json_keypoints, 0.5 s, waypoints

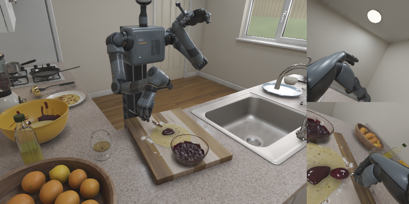R 569 -277 97, 0 0 -100, 46 -89 0, 0, tips 16 43 122, 24 52 124, 6 51 123, -13 40 60. L 563 -29 549, 55 -81 -21, -81 -47 -36, 96, tips 17 13 122, 29 -106 124, 6 -107 125, -18 -107 121. Camera 1288 -695 602, -76 48 -45, 53 85 1
{"right": {"points": [569.4, -277.4, 217.5, 564.8, -268.6, 97.5, 574.0, -286.3, 97.5], "thumb": [16.3, 43.0, 122.3], "index": [23.9, 51.8, 124.3], "middle": [5.6, 50.5, 123.4], "ring": [-13.3, 40.5, 60.4]}, "left": {"points": [496.4, 67.4, 574.2, 515.9, -56.2, 528.5, 609.9, -2.3, 569.7], "thumb": [16.8, 12.6, 122.0], "index": [29.1, -105.9, 123.5], "middle": [5.6, -106.9, 124.6], "ring": [-18.0, -107.0, 121.0]}}

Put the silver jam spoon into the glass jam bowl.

{"right": {"points": [579.7, -276.9, 252.9, 575.3, -268.3, 132.8, 584.5, -286.1, 132.9], "thumb": [17.7, 52.1, 119.2], "index": [23.0, 45.6, 121.8], "middle": [5.6, 47.1, 121.7], "ring": [-13.4, 42.3, 56.2]}, "left": {"points": [496.5, 67.6, 574.2, 516.0, -56.0, 528.5, 610.0, -2.0, 569.7]}}
